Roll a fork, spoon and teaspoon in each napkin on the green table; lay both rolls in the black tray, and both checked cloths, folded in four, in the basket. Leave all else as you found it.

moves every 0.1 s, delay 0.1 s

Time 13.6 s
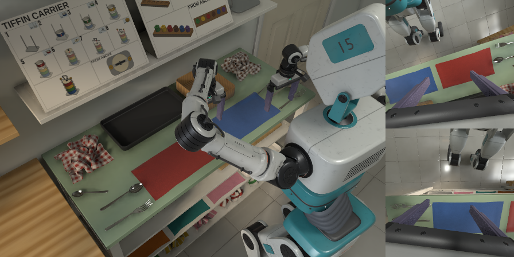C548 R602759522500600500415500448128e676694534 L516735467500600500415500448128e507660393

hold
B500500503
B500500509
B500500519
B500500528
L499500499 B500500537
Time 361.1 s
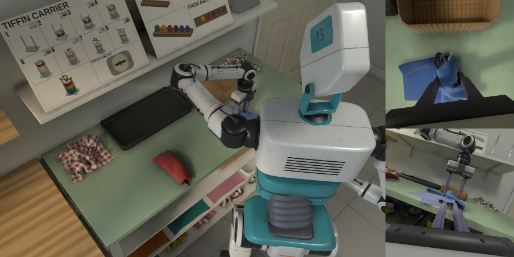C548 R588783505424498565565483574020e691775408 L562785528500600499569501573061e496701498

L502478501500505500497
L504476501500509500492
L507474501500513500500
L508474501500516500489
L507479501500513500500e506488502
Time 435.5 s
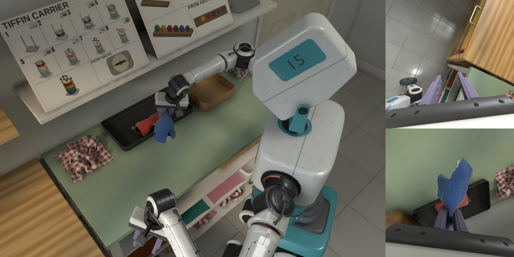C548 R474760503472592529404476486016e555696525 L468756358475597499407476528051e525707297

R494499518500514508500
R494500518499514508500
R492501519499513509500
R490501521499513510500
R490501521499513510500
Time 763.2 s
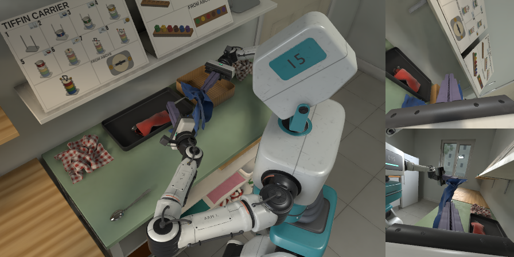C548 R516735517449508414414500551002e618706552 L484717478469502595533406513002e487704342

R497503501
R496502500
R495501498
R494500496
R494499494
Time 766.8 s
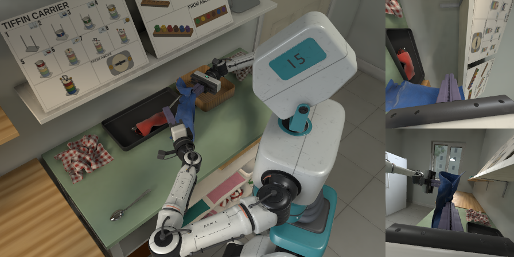C548 R495733497440502420420500560002e608708552 L480722476464500593489401496002e488715340

R489500488 L500504500506500487500
R489500488 L501505501506500487500
R490500488 L501505501505500488500
R490500489 L501504500505500489500
R491500490 L501504500504501491500
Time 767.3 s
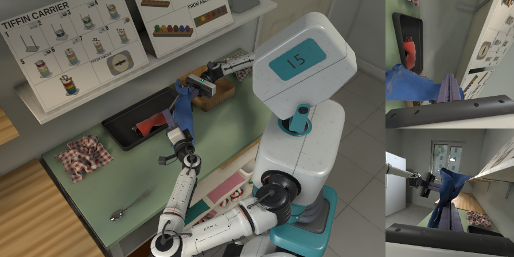C548 R490733491440502420420500560002e602708552 L480725476464500593466407487002e489720340

R492501491 L501502501504501493500
R495501493 L502500502503501495500
R497502495 L503499502503501497500
R498502496
hold
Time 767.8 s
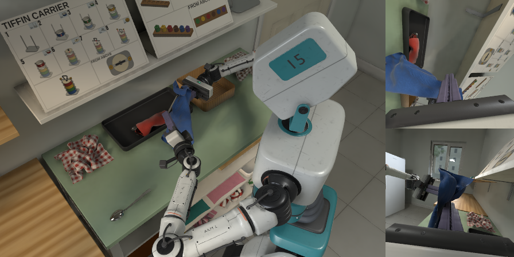C548 R487732488440502420420500560002e599709551 L480727476463501593457411483002e490723339

hold
hold
hold
hold
hold
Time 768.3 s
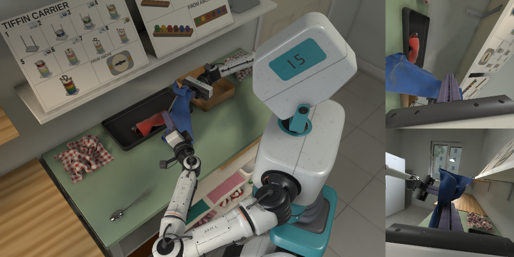C548 R487732488439502420420500561002e599709551 L479727476463500593457411483002e490724339

hold
hold
hold
hold
hold
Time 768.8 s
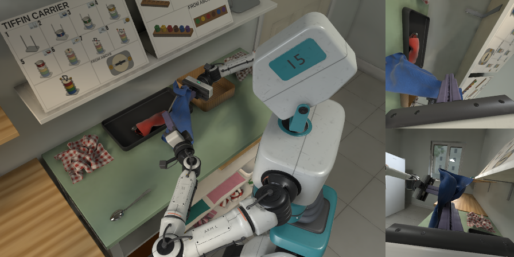C548 R487732488439502420420500561002e599709551 L479727476463500593457411483002e490724339

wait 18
R500502499
R501501500
R502498501
R503497502501500499512
R504497503
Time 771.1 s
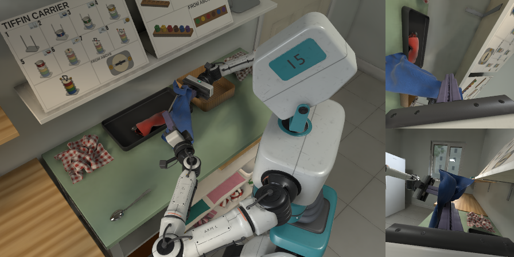C548 R488731488440502420420500560002e600709551 L480727476464500593457412483002e490724339

R504498504501500499523e504493501
R507498508e506494501
R510498513500500500500e511497502
R513500519e514498502
R515500523
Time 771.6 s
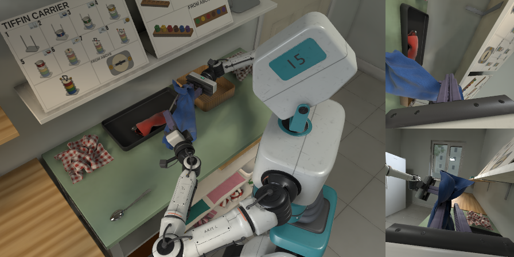C548 R492731493439503420420501561025e604707552 L480726476465499594457412483002e490724339

R516500523
R516500523
R516499522
R515499521499500499500
R512498517497500495500
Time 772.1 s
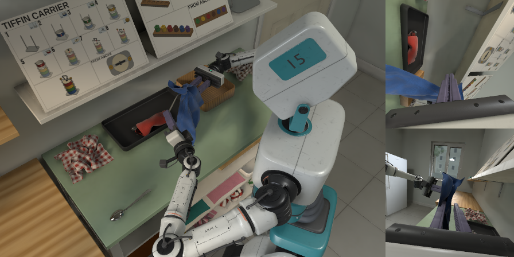C548 R501730506439503421421501561025e612706552 L480726476465499594457411483002e490724339

R509496512494499492500
R506494508492499489500
R504494505490500486500
R503493503490500485500
R503493503490499485500e500491499
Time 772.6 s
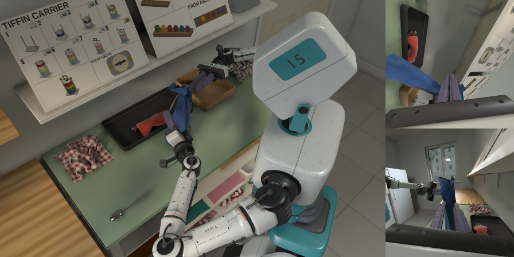C548 R505728511440504420423525558025e616705552 L480726476465499593457411483002e490724339

R503493504490499485500
R503493504490499485500
R504493503490500485500
R504493503489500485500
R504493503489500485500
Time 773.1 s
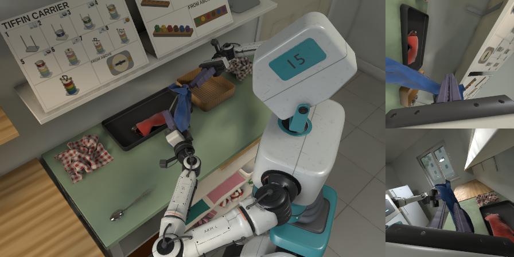C548 R507724513442505418434556550025e616702552 L480726476465499594457411483002e490724339

R501493507488499485497
R500493509487498484500
R500493511485497483500
R500494513484495482500
R500495515483494481500
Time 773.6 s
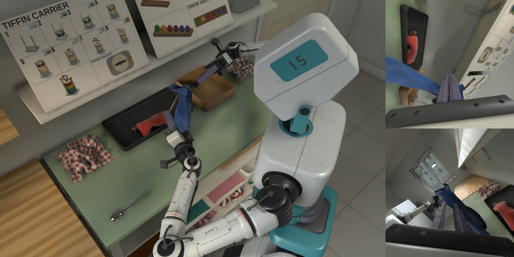C548 R509719510438505422452577542022e622701552 L481726475465499594457411482002e490724339

R497496518481494481500e480492501
R493498521480495480500
R490500524480496479500 L498503504
R487502526479496479497
R498504507499500500500
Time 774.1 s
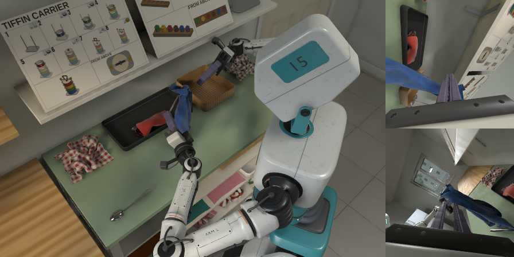C548 R513713507440505420472592527022e626699551 L481725474464498593457412482002e490724339

R496509508502500503500
R500505501
R501499495496491498503
R499500496 L498500498
R499501498498495499500
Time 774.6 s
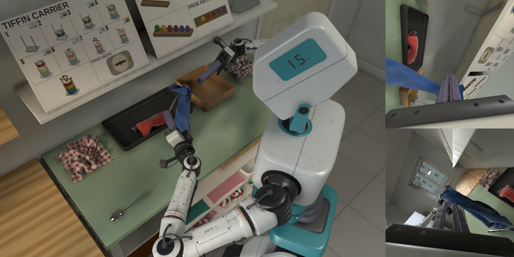C548 R512715510436505423472591530020e629700551 L480726476465499594457411483002e490724339

L499501500
R500501498
hold
L500500501
R500501499
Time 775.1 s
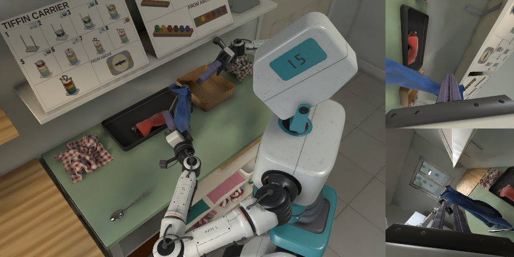C548 R512715509437505423472591529022e628700551 L480726476465499594457411483002e490724339

R500501500 L500500502
hold
hold
L499501500
hold
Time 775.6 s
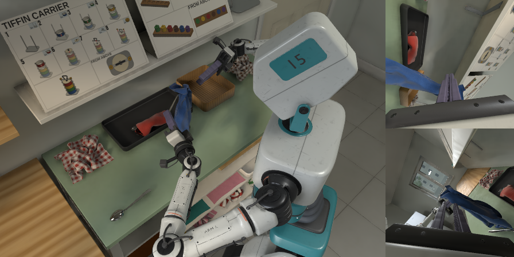C548 R512715509437505423472591529022e628700551 L481726476465499594457411483002e490724339

hold
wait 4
R500501500499496499497
R502502499
R503503497
R505504494
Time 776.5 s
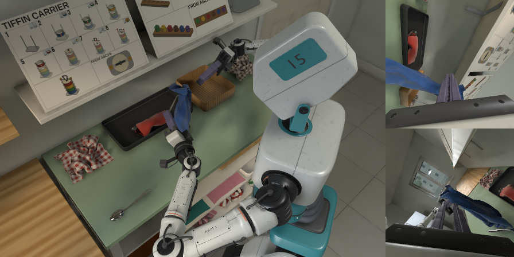C548 R513715509437505422472591529022e628700551 L480726476465499594457411483002e490724339

R507505491
R509506490
R509506491
R509506491
R509505491
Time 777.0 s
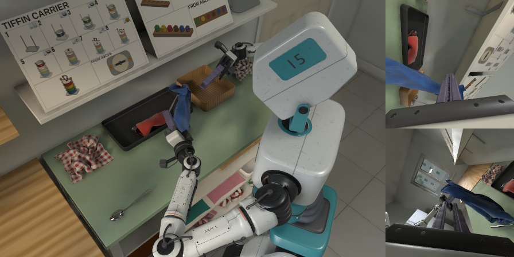C548 R516718505439505421471592527019e631702550 L480726476465499594457411483002e490724339

R506504494
R504503496
hold
hold
hold
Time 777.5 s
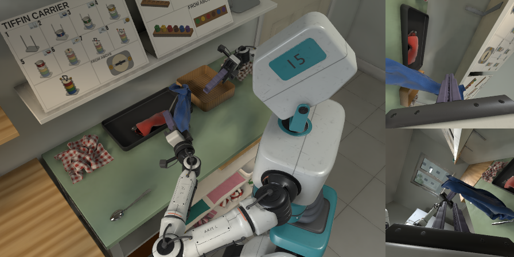C548 R519720502439505421471592527019e634703550 L480726476465499594457411483002e490724339

hold
hold
hold
R500500499
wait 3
R499500500501500501500 L500500499
R498499500503500502500 L500501498
R497499499506499504500 L501502497
R497499498509499506500 L501503496
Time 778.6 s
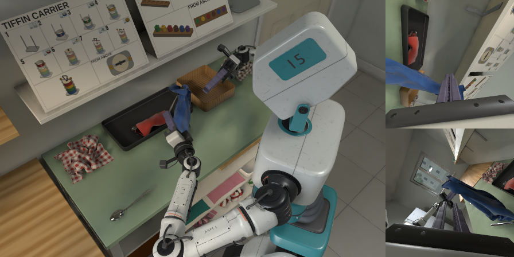C548 R519719502440506420469590530019e633703550 L480727476465499593457411483002e490724339

R496499498511499508500 L501504495
R495498498513499510500 L501505494
R494498498514499510500 L501506493
R494498497514499510503 L502507492
R493498497514499510500e497492500 L502507492
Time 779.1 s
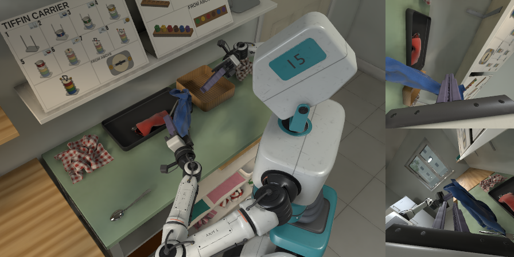C548 R516719500440514422455575549019e632702550 L481730472465499594457412483002e492726336

R494498498514499510500 L501507492
R494498498514499510500 L501507492
R494498498514499509500 L502507492
R494498498513499509500 L502507492
R494498498513499510500 L501506492
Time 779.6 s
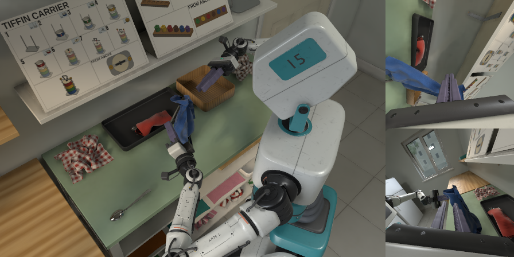C548 R512717499438524425442549565022e630699550 L482734468465499593457411483002e495728331

R494498499514499510500 L501507492
R493497499514499510500 L501507492
R493497498514499510500 L501506493
R494498498513499509500 L501506494
R495498499511499508500 L501505495
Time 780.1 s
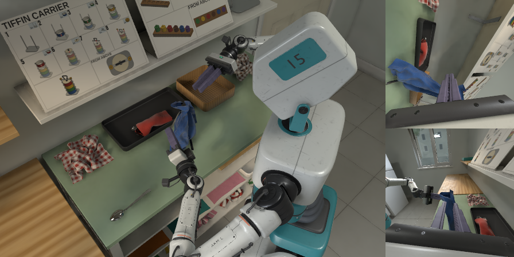C548 R509716498434531431434519572022e628697550 L482737464465499593457412483002e498730326

R495498499510499507500 L501503496
R497499499507499505500 L501502497
R498499499504500503500 L500501498
R499500500502500501500 L500501499
hold
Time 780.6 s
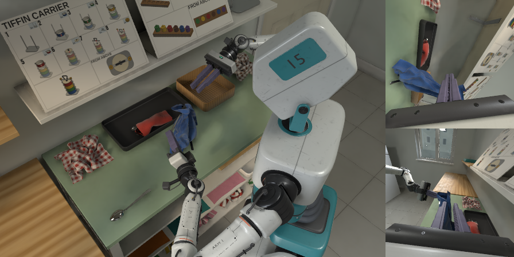C548 R507716498432534435432502573022e628696550 L483739462465499594457411483002e500731324

R500500500500500500500
hold
hold
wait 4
R500501500500500500506
R500503499499500501500
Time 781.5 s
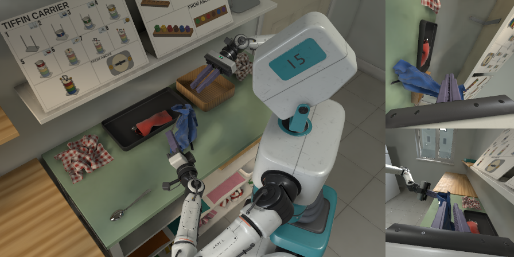C548 R507716498432534435432502573022e627696550 L483739462465499594457411483002e500731324

R501507498499500502517
R501512498498501503500
R501517496497501504516
R502523494496501505500
R502526494495501506517
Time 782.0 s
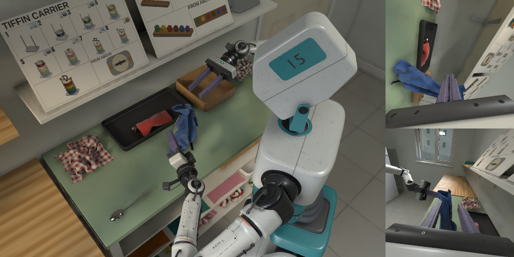C548 R507721496430529435432501573055e629699550 L483739462465499594457411483002e500731324

R502527494495502506500
R502527493496502506511
R501524492496501506500
R498520491497501505505
R494515491498501503500
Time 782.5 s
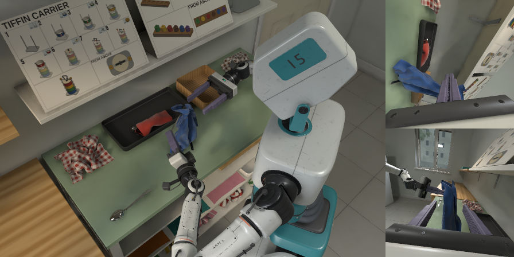C548 R508735493426515435434501575083e630706551 L483739462465499594457411483002e500731324

R492511490499500502500
R489506488e483502503
R487503487e481502502
R486502488e483502502
R486502488e483506501
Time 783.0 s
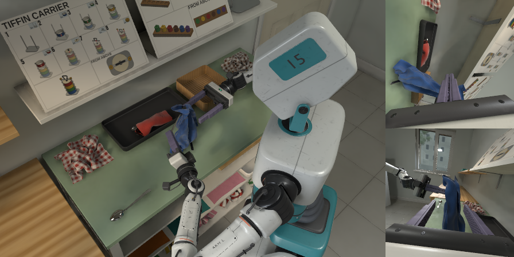C548 R503740487425511435434500575088e622710552 L483739462465499593457412483002e500731324

R486502488e484506501
R487503488e482504500
R487502488
R487502488
R488502489
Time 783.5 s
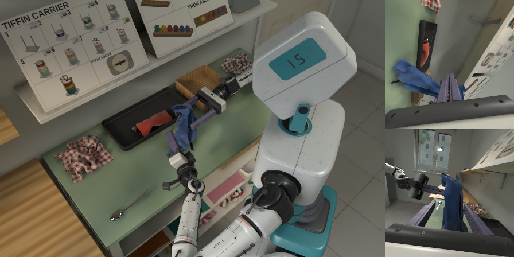C548 R495742480425511435434500575088e612712552 L483739462465499593457411483002e500731324

R491501491
R494501494
R496501497
hold
R499500500
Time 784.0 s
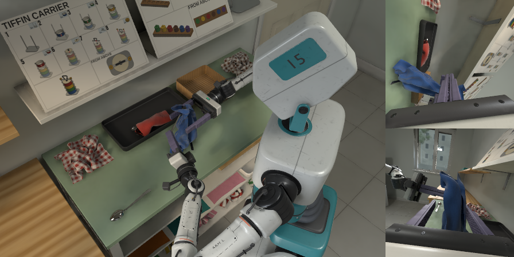C548 R491742476425511435434500576088e606715552 L483739462465499594457411483002e500731324

hold
hold
R500500500500500500493
hold
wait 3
R500500500500500500493
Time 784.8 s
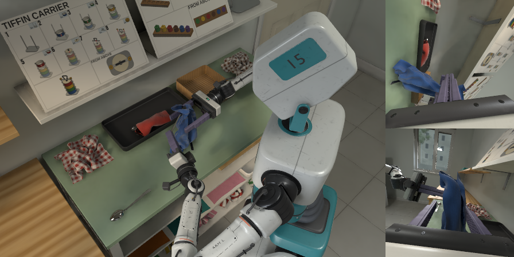C548 R491742476425511435435500576081e606715552 L483739462465499594457411483002e500731324

hold
R500500500500500500496
hold
hold
R500499500500500500493
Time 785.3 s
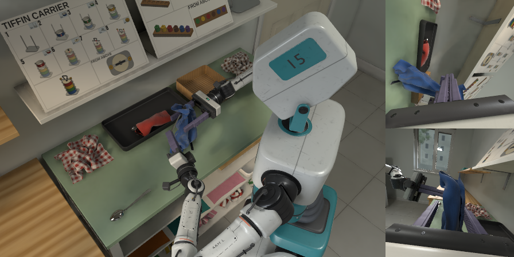C548 R490742476425511435435500576070e606715552 L483739462465499594457411483002e500731324

hold
R500500500500500500493
hold
R500500500500500500494
hold
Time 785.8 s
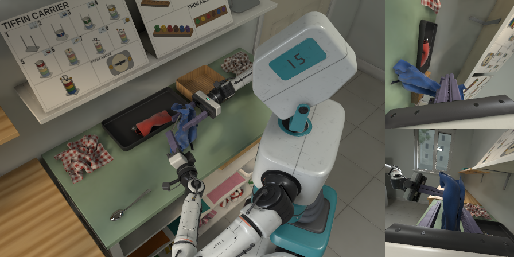C548 R490742476425511435435500576050e606715552 L483739462465499594457411483002e500731324

R500500500500500500493
hold
R500500500500500500493
hold
R500500500500500500494
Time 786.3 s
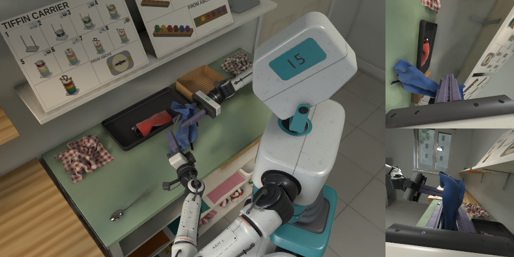C548 R490742476425511435435500576036e606715552 L483739462465499594457411483002e500731324

hold
hold
hold
R500500500500500500493
hold
R500500500500500500493
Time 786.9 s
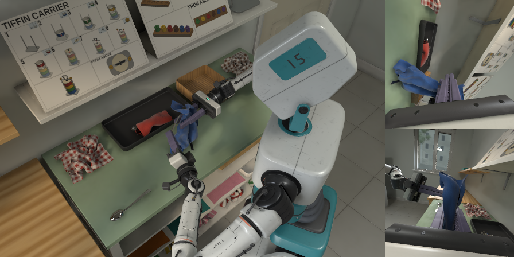C548 R490742476425511435435500576023e606715552 L483739462465499594457411483002e500731324

hold
hold
hold
R500500500500500500493
hold
